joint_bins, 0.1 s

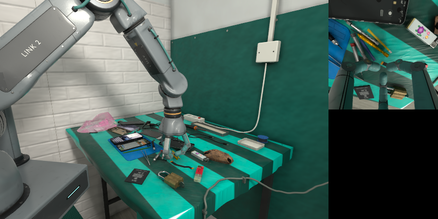R joints -42 38 105 -11 43 75, 426 328 774, 0 0 -100, 71 -70 0, 16, tips 0 -16 132, 14 8 132, -14 8 132. Torso joints 406. Camera 497 -234 1077, -17 96 -22, 99 17 -1

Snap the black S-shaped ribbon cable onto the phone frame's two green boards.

128 130 128 129 126 129 28 128 128 128 128 128 128 128 128 128 128
